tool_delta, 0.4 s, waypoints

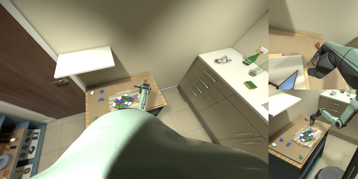R 86 896 545, -17 99 -4, 34 9 94, 21, tips 19 29 149, 20 84 150, 8 53 89, -13 49 80. Base. Camera 986, 0 85 53, 100 0 0

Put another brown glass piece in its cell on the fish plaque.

R474551505498505457500t500500500i500499500m500500501r500500500 B500500500
